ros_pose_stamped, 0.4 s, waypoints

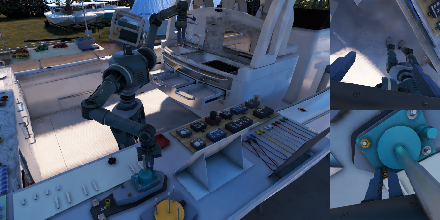R 378 -553 90, 0 0 -100, -83 -56 0, 12. L 312 276 536, 0 0 -100, 0 -100 0, 110. Base. Camera 689 -1257 865, -27 82 -51, 95 31 0
right_pose: {position: {x: 0.3775, y: -0.5534, z: 0.0904}, orientation: {x: 0.883, y: -0.470, z: 0.000, w: 0.001}}
right_gripper: {position: 0.0122}
left_pose: {position: {x: 0.3119, y: 0.2761, z: 0.5355}, orientation: {x: 1.000, y: 0.000, z: 0.000, w: 0.000}}
left_gripper: {position: 0.1100}
base: {forward: 0.0000, left: 0.0000, turn_left: 0.000}

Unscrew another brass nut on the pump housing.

right_pose: {position: {x: 0.3771, y: -0.5543, z: 0.0904}, orientation: {x: 0.737, y: -0.676, z: 0.000, w: 0.001}}
right_gripper: {position: 0.0272}
left_pose: {position: {x: 0.3119, y: 0.2759, z: 0.5356}, orientation: {x: 1.000, y: 0.000, z: 0.000, w: 0.000}}
base: {forward: -0.0002, left: -0.0001, turn_left: 0.000}
